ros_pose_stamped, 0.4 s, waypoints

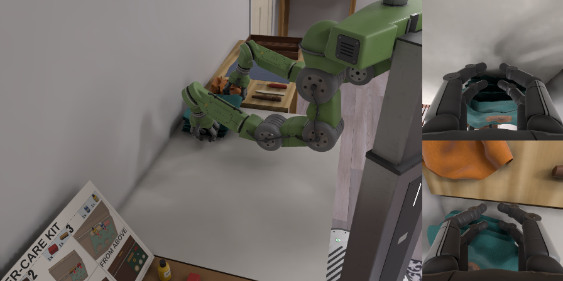R 700 58 46, 25 20 -95, -74 -60 -32, 18, tips 18 -17 146, 18 17 146, -18 18 146, -18 -17 146. L 537 308 37, 23 -29 -93, 78 62 0, 22, tips 18 19 147, 18 -19 147, -18 -17 146, -18 18 147. Base. Camera -579 984 916, 70 -43 -57, -56 -83 -5
right_pose: {position: {x: 0.6997, y: 0.0585, z: 0.0461}, orientation: {x: -0.891, y: 0.425, z: -0.070, w: 0.145}}
right_gripper: {position: 0.0176}
right_thumb: {thumb_x: 0.0184, thumb_y: -0.0171, thumb_z: 0.1463}
right_index: {index_x: 0.0184, index_y: 0.0165, index_z: 0.1460}
right_middle: {middle_x: -0.0184, middle_y: 0.0177, middle_z: 0.1461}
right_ring: {ring_x: -0.0184, ring_y: -0.0168, ring_z: 0.1461}
left_pose: {position: {x: 0.5374, y: 0.3079, z: 0.0374}, orientation: {x: 0.426, y: 0.885, z: -0.081, w: 0.170}}
left_gripper: {position: 0.0216}
left_thumb: {thumb_x: 0.0185, thumb_y: 0.0190, thumb_z: 0.1467}
left_index: {index_x: 0.0184, index_y: -0.0185, index_z: 0.1466}
left_middle: {middle_x: -0.0184, middle_y: -0.0172, middle_z: 0.1459}
left_ring: {ring_x: -0.0184, ring_y: 0.0182, ring_z: 0.1466}
base: {forward: 0.0000, left: 0.0000, turn_left: 0.000}

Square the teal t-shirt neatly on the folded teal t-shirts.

right_pose: {position: {x: 0.6900, y: 0.0523, z: 0.0453}, orientation: {x: -0.891, y: 0.425, z: -0.067, w: 0.144}}
right_gripper: {position: 0.0180}
right_thumb: {thumb_x: 0.0184, thumb_y: -0.0177, thumb_z: 0.1466}
right_index: {index_x: 0.0184, index_y: 0.0165, index_z: 0.1464}
right_middle: {middle_x: -0.0184, middle_y: 0.0169, middle_z: 0.1467}
right_ring: {ring_x: -0.0184, ring_y: -0.0167, ring_z: 0.1460}
left_pose: {position: {x: 0.5304, y: 0.2985, z: 0.0365}, orientation: {x: 0.427, y: 0.884, z: -0.083, w: 0.171}}
left_gripper: {position: 0.0217}
left_thumb: {thumb_x: 0.0184, thumb_y: 0.0187, thumb_z: 0.1463}
left_index: {index_x: 0.0184, index_y: -0.0195, index_z: 0.1465}
left_middle: {middle_x: -0.0184, middle_y: -0.0213, middle_z: 0.1479}
left_ring: {ring_x: -0.0184, ring_y: 0.0182, ring_z: 0.1456}
base: {forward: -0.0001, left: 0.0000, turn_left: 0.000}
